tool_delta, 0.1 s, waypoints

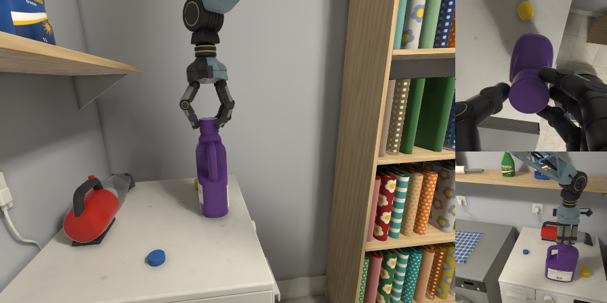R -58 108 712, 0 100 1, 97 0 22, 54, tips 0 -42 175, 30 18 175, 0 36 177, -30 17 175. Camera 387, -1 28 96, 100 4 0

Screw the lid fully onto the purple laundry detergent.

R500500501499499502504t500497500i500505501m500504500r500506501
